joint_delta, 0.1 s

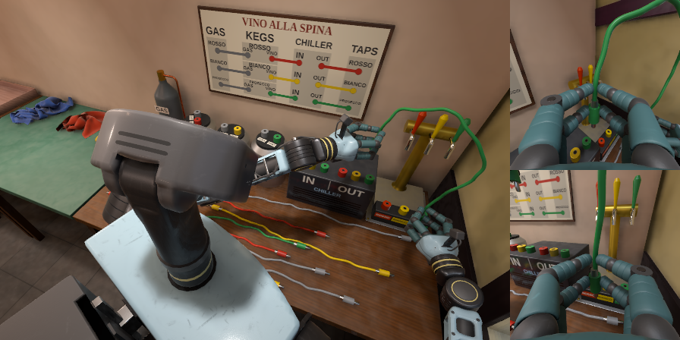R joints 12 50 -16 98 126 -20 16, 614 -248 208, 81 59 -1, 59 -81 0, 4, tips 19 -11 128, 19 9 127, -19 13 129, -19 -13 129. L joints 48 11 -44 107 4 -51 125, 607 -58 383, 87 -50 -2, -50 -87 0, 3, tips 19 10 130, 19 -9 130, -19 -14 131, -19 12 131. Torso joints 687. Base. Camera -13 -181 806, 53 47 -70, 66 -75 -1

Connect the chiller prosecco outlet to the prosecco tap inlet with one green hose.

R607429440367457528494496t500518491i500474483m500469481r500531481 L499498498445491550502497t500478487i500533477m500536477r500464476 B500500500
